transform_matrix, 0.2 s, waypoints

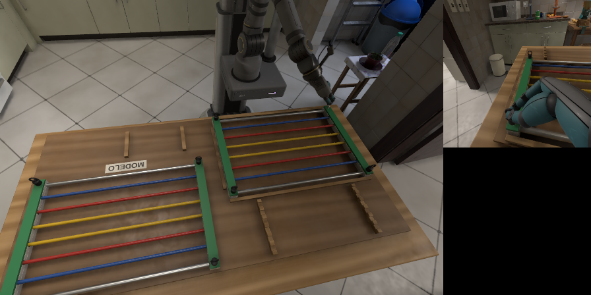R 449 204 78, 0 73 -68, 98 -12 -13, 0, tips 13 33 104, 14 42 105, 5 36 57. Base. Camera 966 -345 612, -56 16 -82, 19 98 6
matrix: 0.179 0.984 -0.001 0.449 0.672 -0.121 0.730 0.204 0.718 -0.131 -0.683 0.078; gripper: 0.000; thumb: 0.013 0.033 0.104; index: 0.014 0.042 0.105; middle: 0.005 0.036 0.057
base: 0.000 0.000 0.000

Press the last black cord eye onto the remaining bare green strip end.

matrix: 0.143 0.990 -0.005 0.452 0.635 -0.088 0.768 0.205 0.759 -0.113 -0.641 0.074; gripper: 0.001; thumb: 0.014 0.037 0.103; index: 0.015 0.037 0.103
base: -0.001 0.001 0.000
